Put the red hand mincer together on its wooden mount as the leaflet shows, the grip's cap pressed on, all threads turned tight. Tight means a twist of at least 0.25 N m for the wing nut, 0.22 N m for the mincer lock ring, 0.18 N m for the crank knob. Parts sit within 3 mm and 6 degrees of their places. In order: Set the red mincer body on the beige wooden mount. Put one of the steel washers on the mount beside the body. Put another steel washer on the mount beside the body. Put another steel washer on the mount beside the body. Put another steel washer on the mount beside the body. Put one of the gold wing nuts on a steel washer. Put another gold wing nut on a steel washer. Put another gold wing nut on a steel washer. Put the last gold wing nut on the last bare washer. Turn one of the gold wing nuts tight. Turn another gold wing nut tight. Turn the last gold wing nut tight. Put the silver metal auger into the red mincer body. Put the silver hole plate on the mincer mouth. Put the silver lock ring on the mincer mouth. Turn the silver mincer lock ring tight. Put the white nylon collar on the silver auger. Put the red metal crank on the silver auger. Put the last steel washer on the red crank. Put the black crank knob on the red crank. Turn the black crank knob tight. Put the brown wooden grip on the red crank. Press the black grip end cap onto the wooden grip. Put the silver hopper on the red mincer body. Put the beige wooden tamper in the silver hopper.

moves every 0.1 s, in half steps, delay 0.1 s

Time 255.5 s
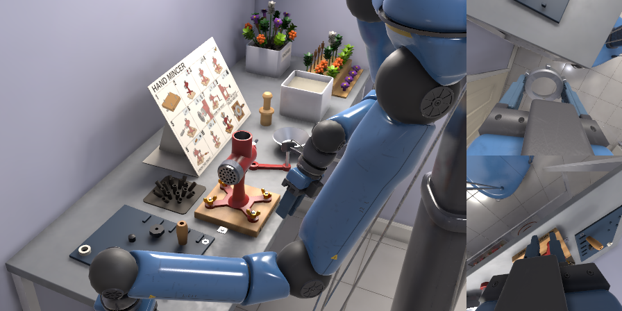C534 R533711494463592493437469429023e606657560 L458710410501594534599502490073e535668407

L535504591525450470500
L534500589524450465500
L534498585523452461500
L535496579523456459500
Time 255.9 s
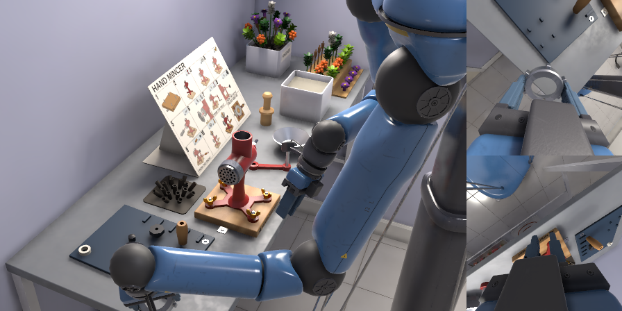C534 R533711494463592493437469429023e606657560 L464711428505587549595481523073e540670409

L536492577521458457500
L536490575520458455500
L535488571516462452500
L534486566516464450500
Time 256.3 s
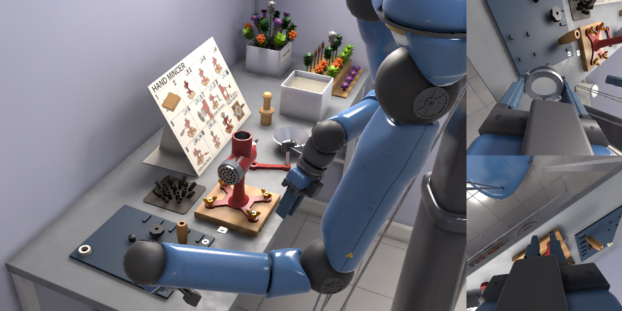C534 R533711494463592493437469429023e606657560 L473710447514573567567444548073e545671412

L532484562515466448500
L533482560513468445500
L529482558511470445500
L527480555510472443500
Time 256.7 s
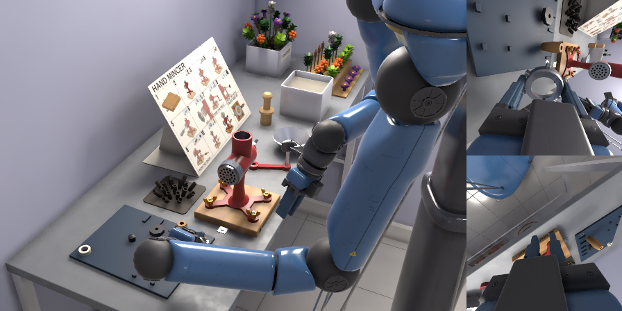C534 R533711494463592493437469429023e606657560 L481706461522558578526419553073e548672413

L528478551508476440500
L526478549506478440500
L523478546504480440500
L521476544504482440500
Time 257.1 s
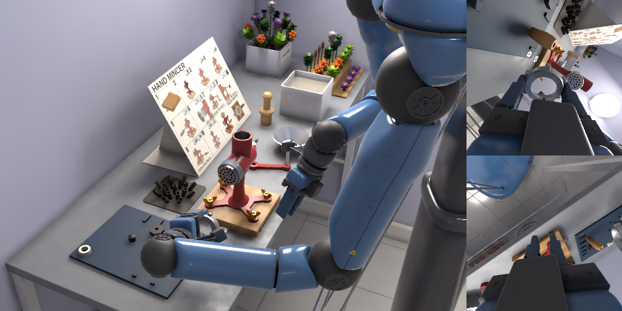C534 R533711494463592493437469429023e606657560 L486702471529544585484415550073e548672414

L519476542502484440500
L520476540500486437500
L516476537500488437500
L514476537498492437500
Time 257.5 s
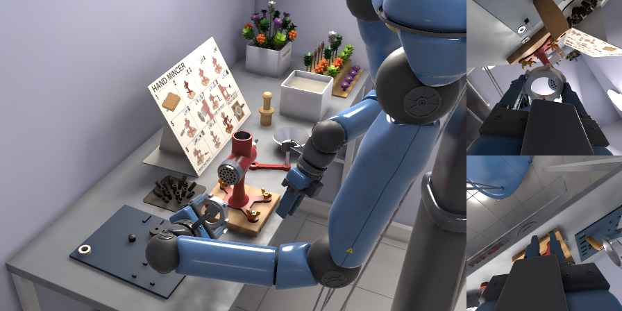C534 R533711494463592493437469429023e606657560 L491697482536525590436437544073e547672416

L511474534498494437500
L509476534496494439500
L507478532496496440500
L507478530497498447500
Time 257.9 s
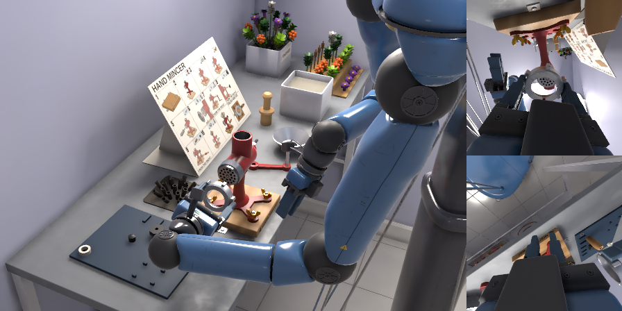C534 R533711494463592493437469429023e606657560 L493692489540511591414470541073e546671417

L511484532496500461500
L514490537498500475500
L511494530500500488500
L507498517
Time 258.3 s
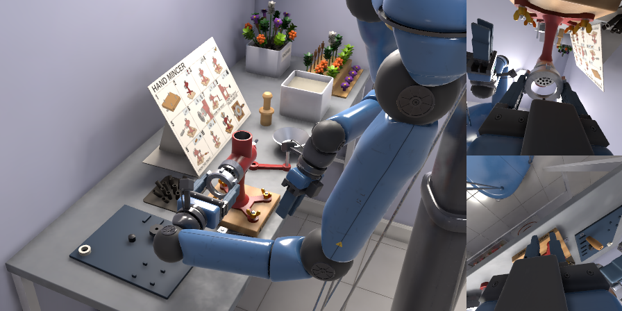C534 R533711494463592493437469429023e606657560 L495689496541500591409499541073e545671419

hold
hold
hold
hold
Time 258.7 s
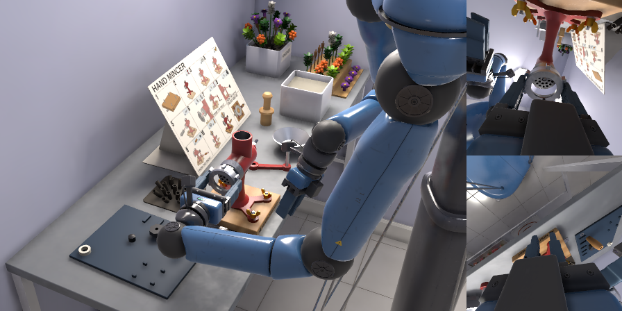C534 R533711494463592493437469429023e606657560 L496689499541500591409500541073e545671420

hold
L505498509
L507498517500502500500
L507498519
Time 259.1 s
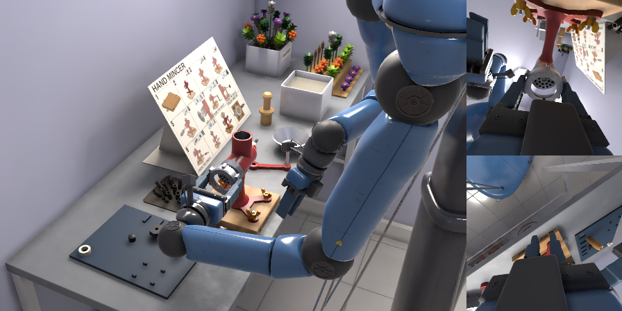C534 R533711494463592493437469429023e606657560 L497689500542500591409500542073e545671420

L507500517
L506500511
L505502507
L503500507
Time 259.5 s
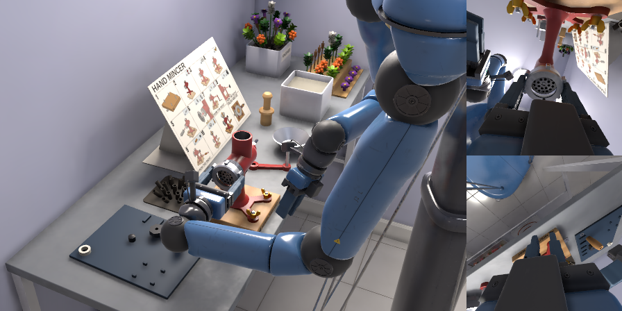C534 R533711494463592493437469429023e606657560 L498689503542500591409500542073e545671421

L503498507
L501498506
L503498507
hold
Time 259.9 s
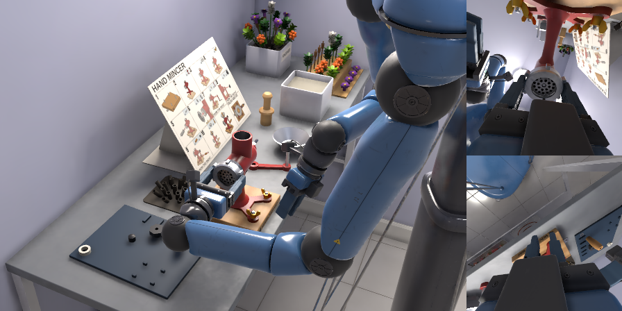C534 R533711494463592493437469429023e606657560 L498689504542500591409500542073e546671421

hold
hold
L503498507517500541500
L503498509537500581500
L503498509543500592500
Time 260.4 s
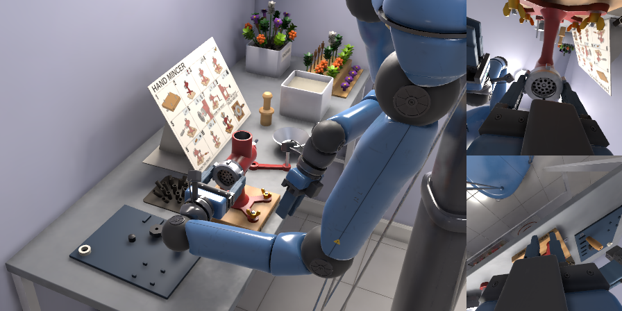C534 R533711494463592493437469429023e606657560 L498689504542500591410486542073e546671421

L503498509543500594500
L503498509545500595500
L503498507545500595500
L503500507545500595500
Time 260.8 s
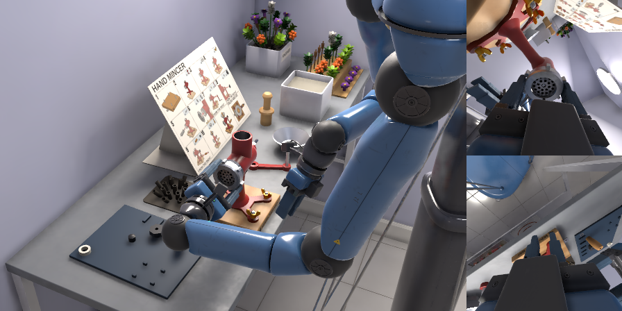C534 R533711494463592493437469429023e606657560 L498689504542500591445421526073e546671421

L505500507545500595500
L505500507545500595500
L505500507545500595500
L505500507545500595500
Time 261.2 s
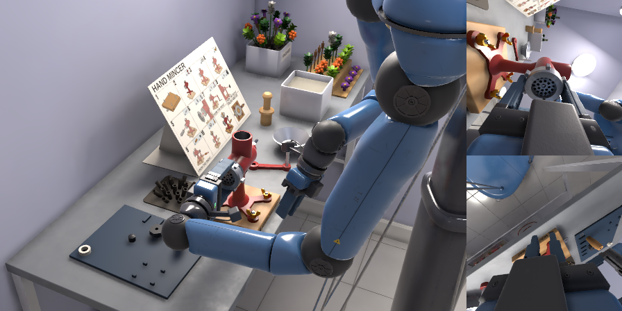C534 R533711494463592493437469429023e606657560 L498689504542501591513401495073e546671421

L505500507545500595500
L505500507545500595500
L503500507545502595500
L503500507545502595500
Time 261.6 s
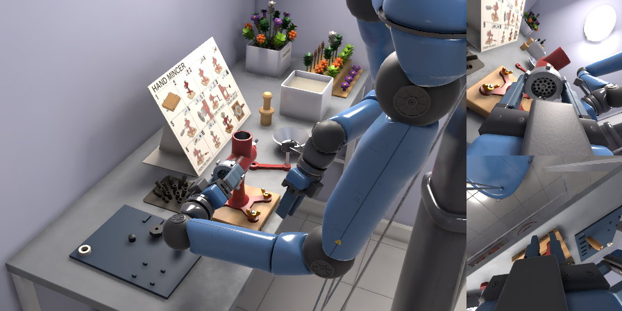C534 R533711494463592493437469429023e606657560 L498689504541501591574441467073e546671421

L503502507545502595500
L503502507543502594500
L503502509540502588500
L503502509525502555500
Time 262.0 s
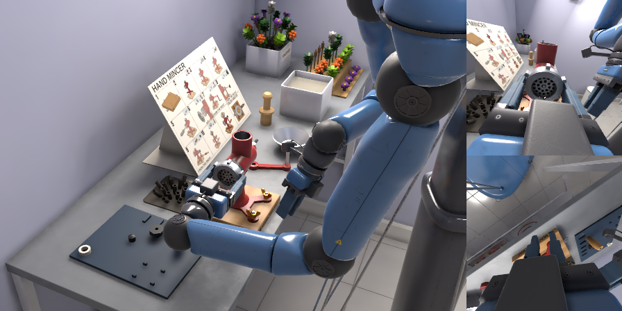C534 R533711494463592493437469429023e606657560 L498688504541500591590517459073e546671421

hold
hold
hold
L503502507500502502521
hold
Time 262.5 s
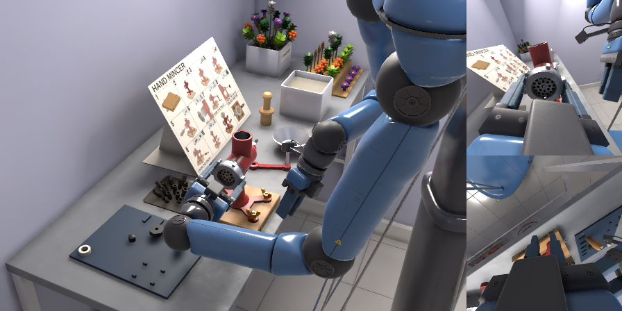C534 R533711494463592493437469429023e606657560 L498688504541499591583542463073e546671421

hold
hold
hold
hold
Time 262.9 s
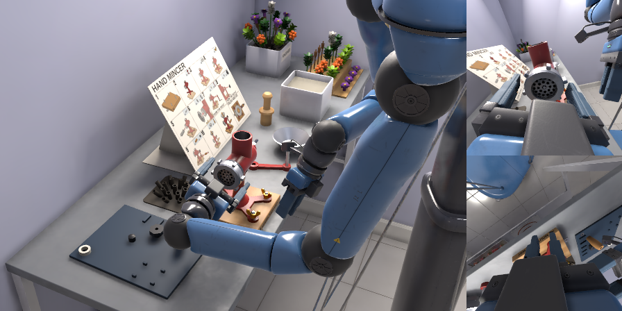C534 R533711495463592493437469429023e606657560 L499689505542500591582542462094e546671421

L498500498489500480500
L498500500473500443500
L500498500461500418500
L502500500458500410500
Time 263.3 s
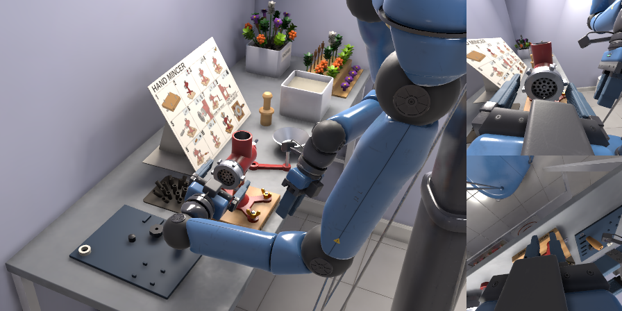C534 R533711494463592493437469429023e606657560 L499689505542500591590512458094e546671421

L500500500458498410500
L500500500458500410500
L500500500458500410500
L500500500458500410500
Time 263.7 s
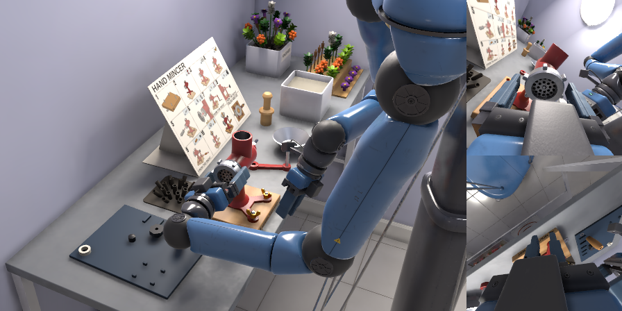C534 R533711494463592493437469429023e606657560 L499689505542500591573440466094e546671421

L500498500458500410500
L500498500458500410500
L500500500460500412500
L500500500458498410500
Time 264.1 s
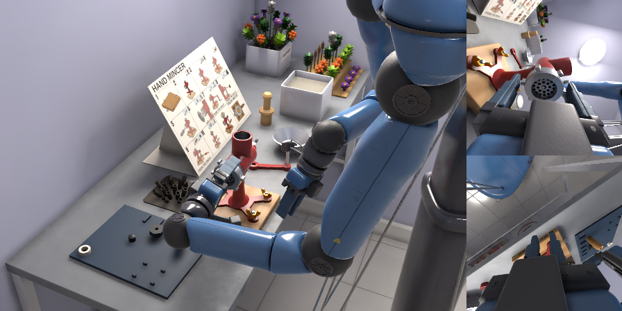C534 R533711494463592493437469429023e606657560 L499689505542500591524403490094e546671421

L500500500458498410500
L502500500458500410500
L502500500460500410500
L500498500460500410500
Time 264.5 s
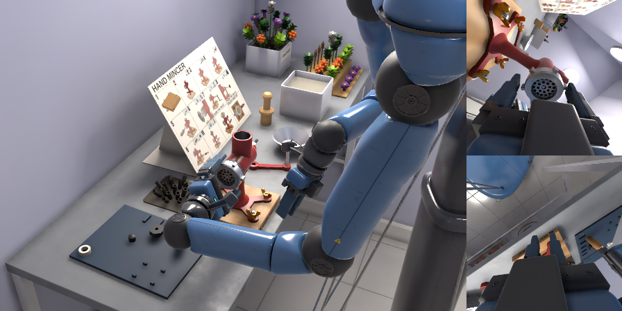C534 R533711494463592493437469429023e606657560 L499689505542500591449417524094e546671421

L500500500458500410500
L500500500458500410500
L500500500458500410500
L500498500458500410500
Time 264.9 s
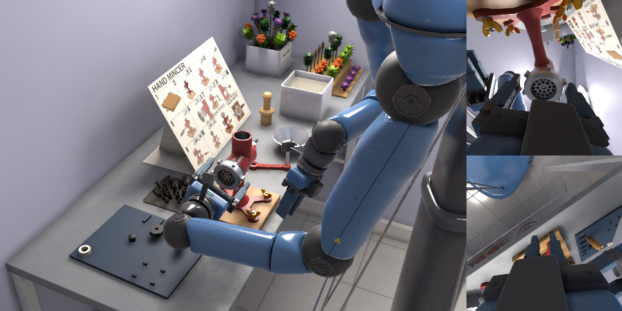C534 R533711494463592493437469429023e606657560 L499689505542500591411479541094e546671421

L500498500458500410500
L500500500458500410500
L500500500469500432500
L500500500485498469500
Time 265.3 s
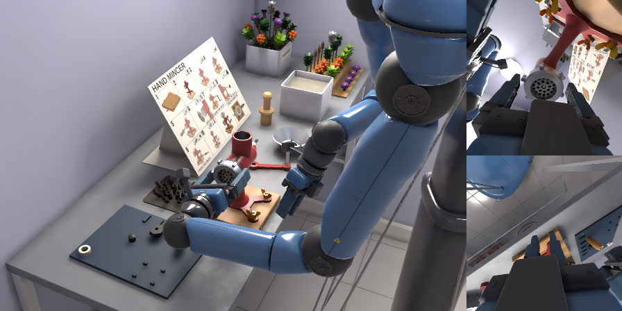C534 R533711494463592493437469429023e606657560 L499689505542500591422550537094e546671421

hold
L500500498500500500500
L500498498500500500460
L500498500500500500460
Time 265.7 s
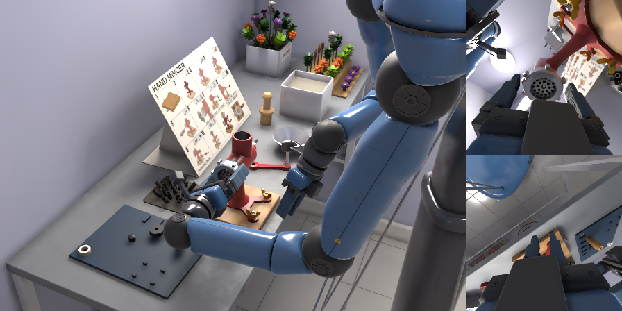C534 R533711494463592493437469429023e606657560 L499689505542500591425557534094e546671421

L500500500500500500460
hold
L500500500500500500460
L500500500500500500490
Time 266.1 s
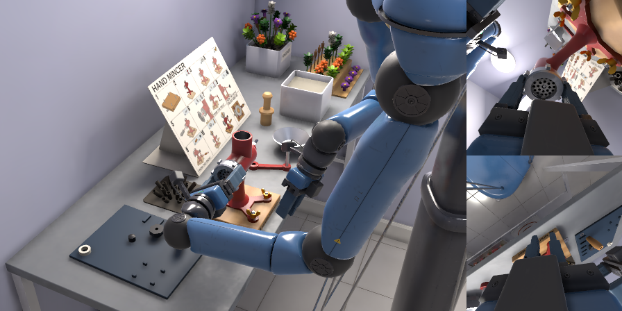C534 R533711494463592493437469429023e606657560 L499689505542500591426557534073e546671421

L500500500509500522490
L500500502527500557490
L500500502539500582500
L500500502542500590500
